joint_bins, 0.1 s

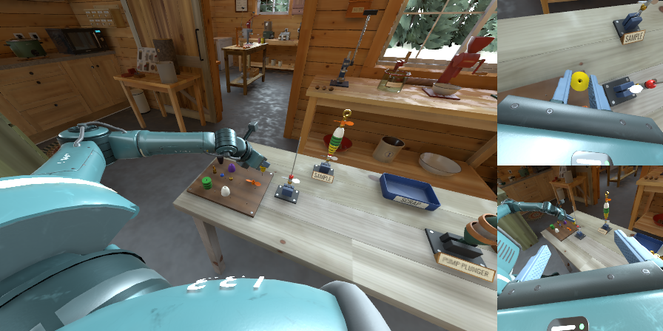R joints 1 54 61 130 -54 89 -15, 288 -308 364, 54 79 -28, 83 -56 3, 110. L joints 71 61 -84 112 -130 45 40, 545 212 76, 65 -29 -70, -41 -91 0, 28. Torso joints 350. Base. Head 28 41. Camera 104 40 473, 66 35 -66, 47 -88 0

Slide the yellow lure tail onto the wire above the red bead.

128 128 128 128 128 128 128 255 137 130 130 134 141 134 120 2 128 128 128 128 128 128
